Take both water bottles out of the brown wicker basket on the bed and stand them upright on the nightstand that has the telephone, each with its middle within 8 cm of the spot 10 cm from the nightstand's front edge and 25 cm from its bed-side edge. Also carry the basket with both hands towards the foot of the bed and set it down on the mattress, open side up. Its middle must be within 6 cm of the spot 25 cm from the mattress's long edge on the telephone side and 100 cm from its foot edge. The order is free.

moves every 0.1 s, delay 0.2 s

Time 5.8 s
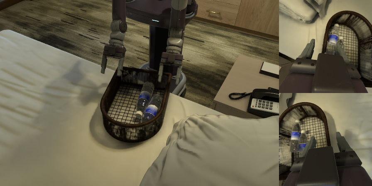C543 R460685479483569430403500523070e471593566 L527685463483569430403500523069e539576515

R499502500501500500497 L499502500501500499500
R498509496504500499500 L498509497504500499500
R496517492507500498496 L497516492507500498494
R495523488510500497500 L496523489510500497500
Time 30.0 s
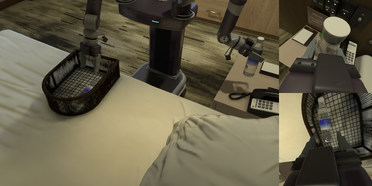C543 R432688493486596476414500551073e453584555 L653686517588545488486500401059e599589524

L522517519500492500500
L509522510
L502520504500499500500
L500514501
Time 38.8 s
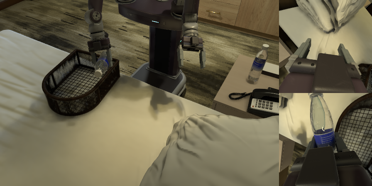C543 R454677483518588456402518497059e456579558 L551666468497559420403479488094e552564528

R532491498491483498500 L467494504504517511497
R532492498491483498500 L467493506504516512500
R532492499491483497500 L467493507505516512500
R532491500492483497500e505500495 L468493509505516513500e502500498
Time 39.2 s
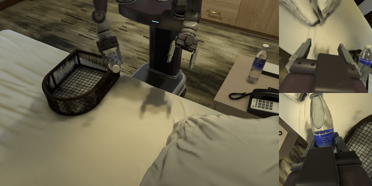C543 R468675482532581451406520471058e459578558 L537664468469560426407464509090e554562529

R532491500492484497500 L470493511506515513500
R530492500491485498500 L471493514507514514500
R528493500492486498500 L471493515507513514496
R523493500494488498500 L470493516507513514500
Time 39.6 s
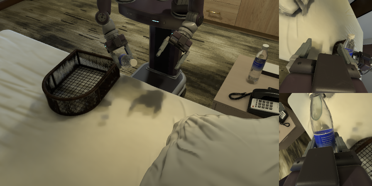C543 R481672482547574452417518447058e461578557 L523661471444557440419447525091e555562529

R517494501495491498500 L471493516507513515500
R509496501497495499500 L473493515507512514500
L475492515506512513500
L480493512505510510500
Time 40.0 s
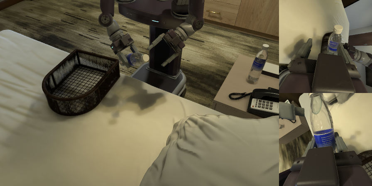C543 R490671482556568454427515434058e463580556 L511659477424549457437429531087e555564525

L486495509504507508500
L492497506
hold
hold
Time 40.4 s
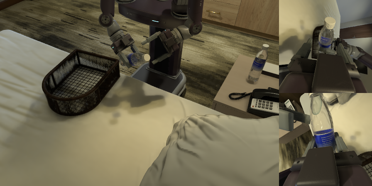C543 R490671482556568454427515433058e463580556 L503657481413540470451419533087e554567520

hold
L494501499
L486504497
L479507495
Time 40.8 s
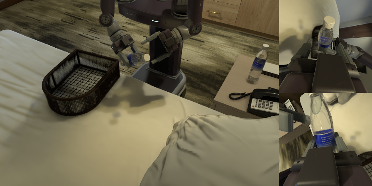C543 R491671482556568454427515433058e463580556 L503656481413540470452419533087e553567520

L475509493
L473510492500500500500
L473510493
L477507495
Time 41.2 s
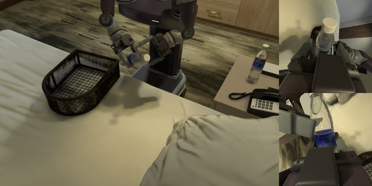C543 R490671482556568454427515433058e463580556 L493660477413540471452419533087e548571517

L483505496
L491502498
hold
hold
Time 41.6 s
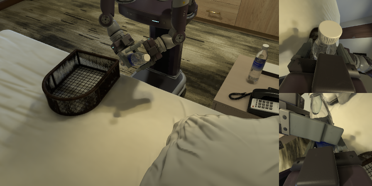C543 R490671482556568454427515433058e463580556 L484664474413540471452419533087e541575514

L500499502500500500460
L500499501500500500460
L500499501500500500460
L500498502500500500490
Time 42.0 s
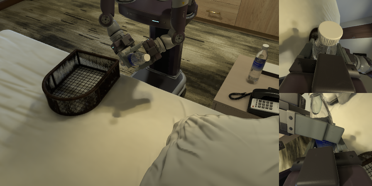C543 R490670482557568454427515433059e463580556 L485664474413540470452419533063e540575514

R501499501500500500526 L500498502500500500490
L500498502500500500490
hold
L499497502500500501500
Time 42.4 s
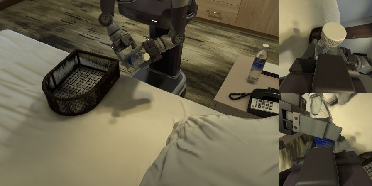C543 R491670482557568454427515433084e463580556 L485664474413540471452419533059e540575514

R499499503
R495494506
R489487510 L500498501
R483479516
